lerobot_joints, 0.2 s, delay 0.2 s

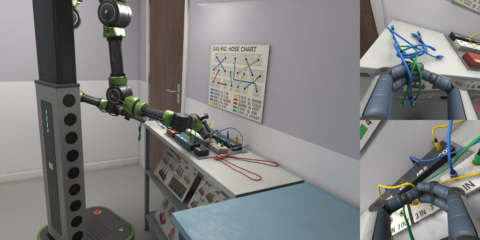R joints 70 -3 83 85 -79 38, 416 -569 921, 77 -30 -56, -60 -63 -49, 0, tips 0 -8 128, 12 3 132, -12 3 128. L joints -28 -19 90 95 -44 7, 414 -54 890, 77 -49 -41, -46 -87 19, 0, tips 0 3 129, 12 -2 131, -12 -3 130. Torso joints 744. Base. Camera -721 -1388 1334, 72 65 -24, 68 -73 3
{"right_j1.pos": 69.7, "right_j2.pos": -3.2, "right_j3.pos": 82.8, "right_j4.pos": 85.4, "right_j5.pos": -78.8, "right_j6.pos": 38.3, "right_grip.pos": 0, "right_thumb_x.pos": 0.0, "right_thumb_y.pos": -7.5, "right_thumb_z.pos": 128.4, "right_index_x.pos": 11.5, "right_index_y.pos": 3.1, "right_index_z.pos": 132.0, "right_middle_x.pos": -11.5, "right_middle_y.pos": 3.1, "right_middle_z.pos": 127.6, "left_j1.pos": -28.0, "left_j2.pos": -19.5, "left_j3.pos": 89.5, "left_j4.pos": 95.0, "left_j5.pos": -43.7, "left_j6.pos": 6.7, "left_grip.pos": 0, "left_thumb_x.pos": 0.0, "left_thumb_y.pos": 3.5, "left_thumb_z.pos": 129.0, "left_index_x.pos": 11.5, "left_index_y.pos": -2.1, "left_index_z.pos": 130.7, "left_middle_x.pos": -11.5, "left_middle_y.pos": -2.6, "left_middle_z.pos": 130.4, "t1.pos": 744.3, "forward.pos": 0.0, "left.pos": 0.0, "turn_left.pos": 0.0}

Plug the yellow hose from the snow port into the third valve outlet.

{"right_j1.pos": 69.8, "right_j2.pos": -2.2, "right_j3.pos": 81.6, "right_j4.pos": 85.6, "right_j5.pos": -79.1, "right_j6.pos": 37.9, "right_grip.pos": 0, "right_thumb_x.pos": 0.0, "right_thumb_y.pos": -2.8, "right_thumb_z.pos": 125.5, "right_index_x.pos": 11.5, "right_index_y.pos": -4.5, "right_index_z.pos": 127.1, "right_middle_x.pos": -11.5, "right_middle_y.pos": 3.3, "right_middle_z.pos": 127.9, "left_j1.pos": -28.0, "left_j2.pos": -19.5, "left_j3.pos": 89.5, "left_j4.pos": 95.0, "left_j5.pos": -43.7, "left_j6.pos": 6.8, "left_grip.pos": 0, "left_thumb_x.pos": 0.0, "left_thumb_y.pos": -2.7, "left_thumb_z.pos": 124.9, "left_index_x.pos": 11.5, "left_index_y.pos": 3.3, "left_index_z.pos": 127.3, "left_middle_x.pos": -11.5, "left_middle_y.pos": 2.7, "left_middle_z.pos": 127.9, "t1.pos": 744.4, "forward.pos": 0.0, "left.pos": 0.0, "turn_left.pos": 0.0}
